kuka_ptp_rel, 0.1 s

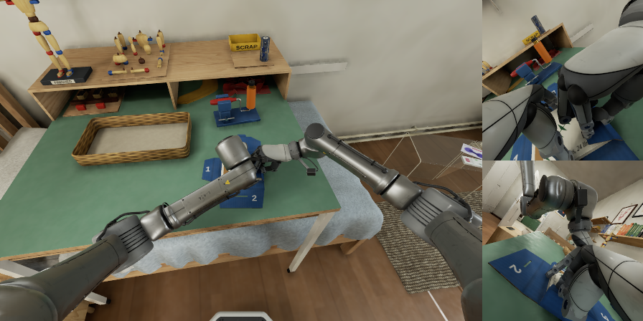R joints 40 36 -43 84 114 -54 -71, 613 -47 28, 0 52 -86, 0 86 52, 0, tips 22 47 87, 19 52 134, 6 48 80, -11 44 71. L joints 35 12 -50 93 3 -80 62, 648 -8 16, 3 -7 -100, -100 0 -3, 101, tips 9 10 133, 25 -107 135, 7 -108 135, -12 -108 132. Torso joints 786. Base. Head 0 49. Camera 132 -1 642, 66 0 -75, 0 -100 0

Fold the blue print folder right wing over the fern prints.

R: PTP_REL {A1 0.26, A2 0.72, A3 -0.57, A4 0.29, A5 0.26, A6 0.17, A7 0.14}
R: SET_index({index_x -0.3, index_y 1.2, index_z -0.3})
L: GRIP(85.5)
